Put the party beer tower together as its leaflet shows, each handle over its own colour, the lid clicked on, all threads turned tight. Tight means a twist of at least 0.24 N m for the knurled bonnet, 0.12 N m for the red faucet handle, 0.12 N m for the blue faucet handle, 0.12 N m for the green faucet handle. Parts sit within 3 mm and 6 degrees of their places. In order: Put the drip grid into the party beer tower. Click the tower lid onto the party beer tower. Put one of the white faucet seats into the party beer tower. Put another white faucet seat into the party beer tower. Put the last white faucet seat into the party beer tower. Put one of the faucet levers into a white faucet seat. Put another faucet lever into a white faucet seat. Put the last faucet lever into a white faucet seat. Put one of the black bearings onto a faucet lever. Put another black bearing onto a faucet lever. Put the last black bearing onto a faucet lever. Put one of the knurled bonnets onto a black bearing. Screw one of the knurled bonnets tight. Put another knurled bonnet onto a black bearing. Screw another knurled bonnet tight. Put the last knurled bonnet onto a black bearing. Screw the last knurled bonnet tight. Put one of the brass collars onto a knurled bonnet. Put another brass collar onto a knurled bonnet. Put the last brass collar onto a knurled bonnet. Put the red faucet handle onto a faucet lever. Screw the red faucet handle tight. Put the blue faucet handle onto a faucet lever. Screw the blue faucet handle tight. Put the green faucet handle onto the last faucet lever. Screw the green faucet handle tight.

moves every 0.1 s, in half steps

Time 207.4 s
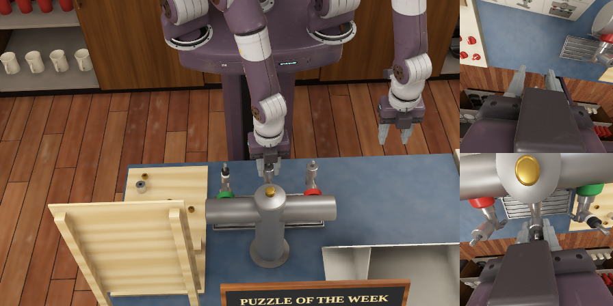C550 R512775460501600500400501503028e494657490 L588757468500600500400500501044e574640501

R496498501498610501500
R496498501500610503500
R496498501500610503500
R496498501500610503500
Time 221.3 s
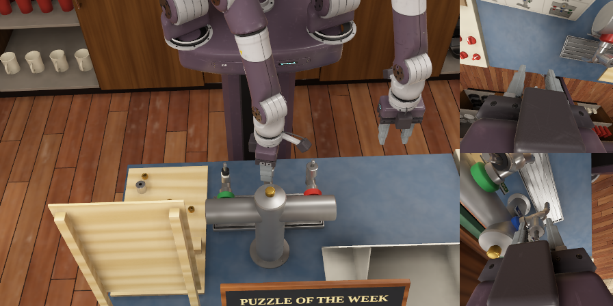C550 R512775460500600500512500599039e494658490 L588757468500600500400500501044e574640501

R498498501500396500500
R497498502500396500500
R497498502502404499500
R498498501502440499500
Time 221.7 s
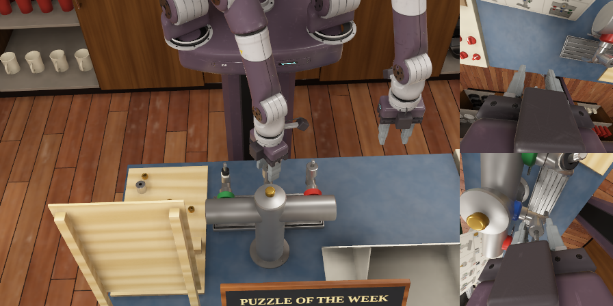C550 R512775460500600500440500580039e494658491 L588757468500600500400500501044e574640501

R498498501500478500461
hold
hold
hold
hold
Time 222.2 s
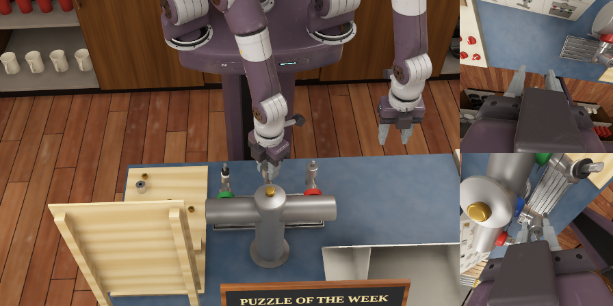C550 R512775460500600500432500574028e494658491 L588757468500600500400500501044e574640501

hold
R498498504500518500500
R498498504500536500500
R498498504500550500500
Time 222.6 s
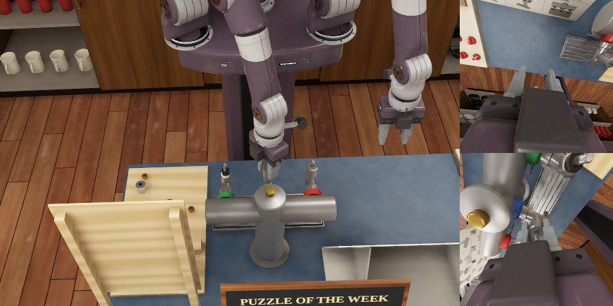C550 R512775460500600500446500584028e494658491 L588757468500600500400500501044e574640501

R498498504500558500500
R498498504500550500500
R498498504500536500500
R497498502500520500500
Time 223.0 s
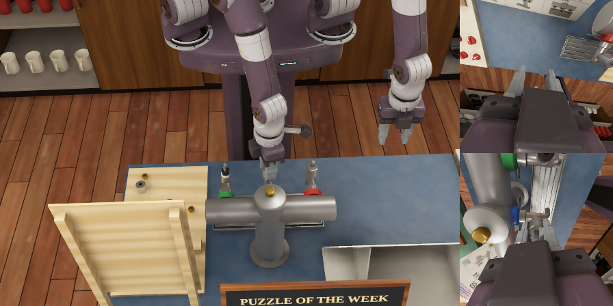C550 R512775460500600500474500597029e494658491 L588757468500600500400500501044e574640501

hold
hold
R497498502500504500515
hold
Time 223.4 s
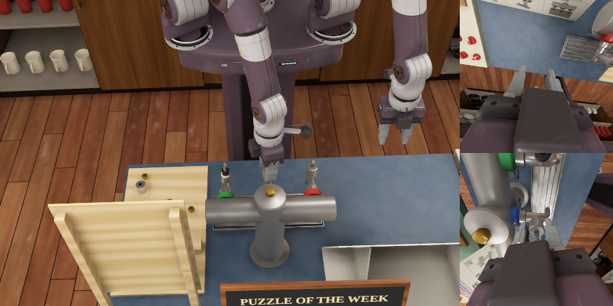C550 R512775460500600500476500597043e494658491 L588757468500600500400500501044e574640501

hold
hold
hold
hold
hold
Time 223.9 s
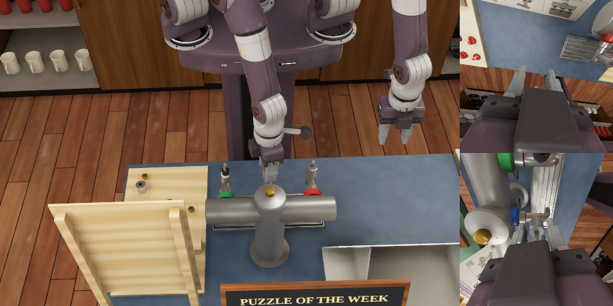C550 R512775460500600500477500597043e494658491 L588757468500600500400500501044e574640501

R497476502
R495452504500498500500
R485428507500496500500
R469420512500492500500
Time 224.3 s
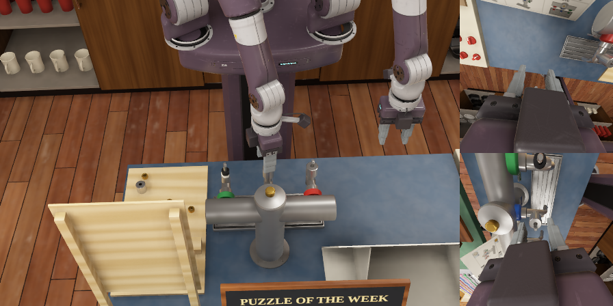C550 R510763461500600500474501597043e491651495 L588757468500600500400500501044e574640501

R437442524500482500500
R409474533501472502500
R397494537501466502500
R395502538501464502500
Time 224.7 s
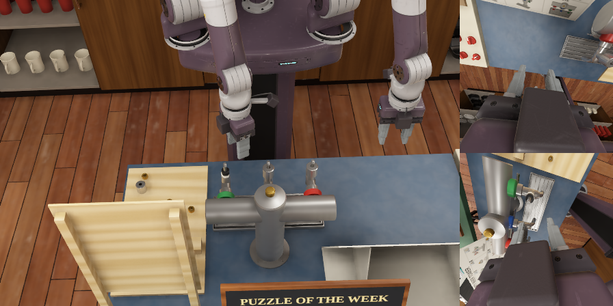C550 R491758467501600499454501589043e479642501 L588757468500600500400500501044e574640501

R398514539501464502500
R400526537501464502500
R404538537501464502500
R409548536501466502500
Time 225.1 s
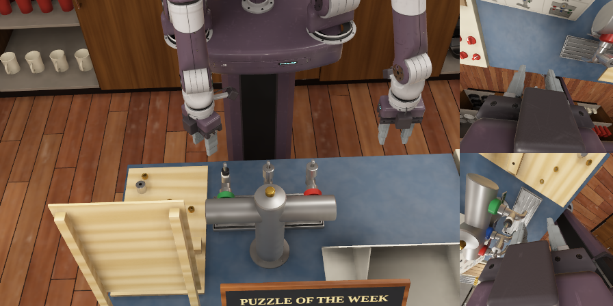C550 R469765474501600500433501574043e468642500 L588757468500600500400500501044e574640501

R412556533500468500500
R416562532500470500500
R421568531500470503500
R422572530500468503500
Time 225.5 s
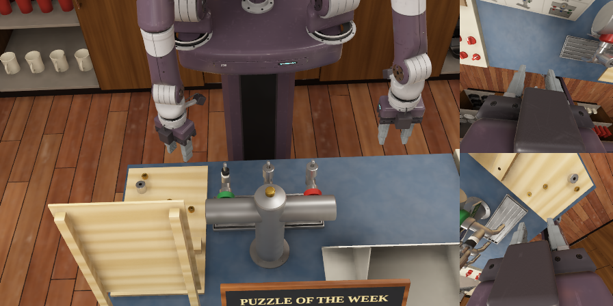C550 R451779481500600500417500556043e455651492 L588757468500600500400500501044e574640501

R425572531500468500500
R425568528499468498500
R424568523498468501500
R423570525498468501500
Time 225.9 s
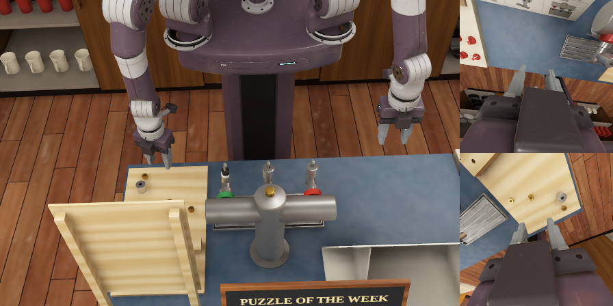C550 R435796486501600500406501535043e439667492 L588757468500600500400500501044e574640501

R426570525498470501500
R427572524500470503500
R435574520500470503500
R445574517500470503500
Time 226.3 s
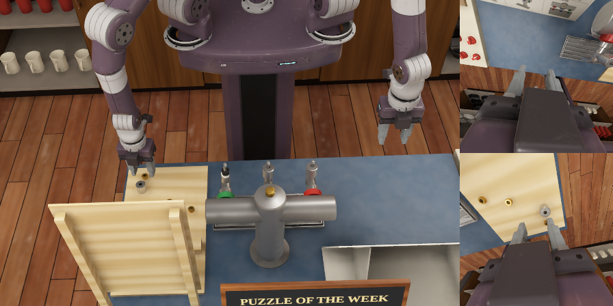C550 R420812492501600500401501513043e425684497 L588757468500600500400500501044e574640501

R463562511500474503500
R482546506500480503500
R492524503498488501500
hold
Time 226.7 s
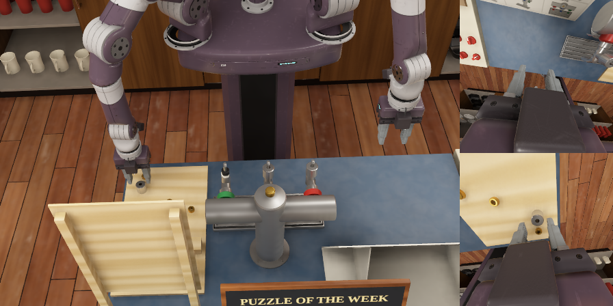C550 R416821493501600500400501501043e421694498 L588757468500600500400500501044e574640501

hold
R500498500500500503500
hold
hold
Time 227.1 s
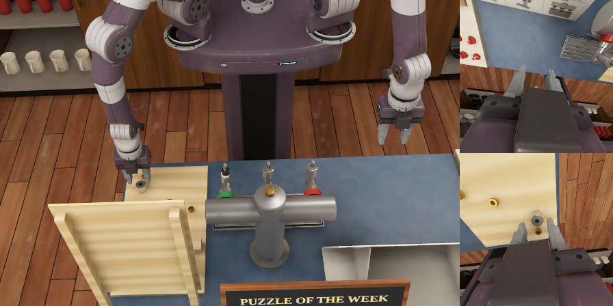C550 R416821493500600500400500500043e423695499 L588757468500600500400500501044e574640501

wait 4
R503498500
hold
hold
hold
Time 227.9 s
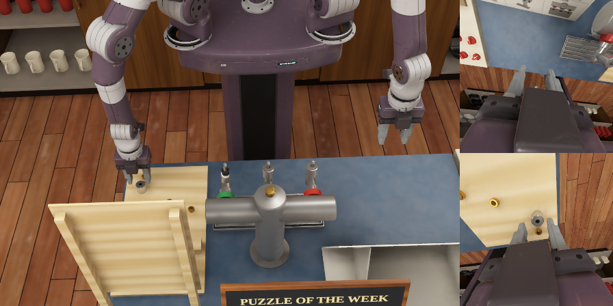C550 R417821492500600500400500500043e423695499 L588757468500600500400500501044e574640501

R500514503
R500528503
R498532501
R498530501
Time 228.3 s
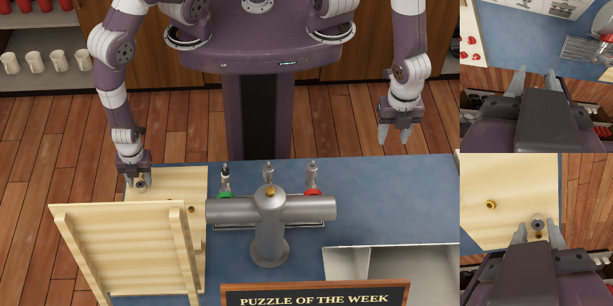C550 R416826492500600500400500500043e423700499 L588757468500600500400500501044e574640501

R500526503
R501522502
R501512502
hold
